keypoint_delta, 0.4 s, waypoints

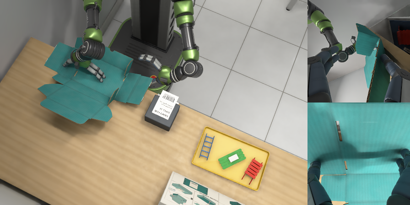R -295 1486 651, -4 99 -14, 94 -1 -35, 126, tips 0 -96 132, 12 95 133, -12 92 134. L -31 1416 643, -95 0 30, -17 81 -56, 99, tips 0 61 145, 12 -55 147, -12 -55 147. Base. Camera 1489, 2 95 32, 100 -2 0

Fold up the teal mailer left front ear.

R500512501501501501501499501t500506504i500495503m500498502 L457474498502487543517480505t500497501i500500501m500500501 B500500500
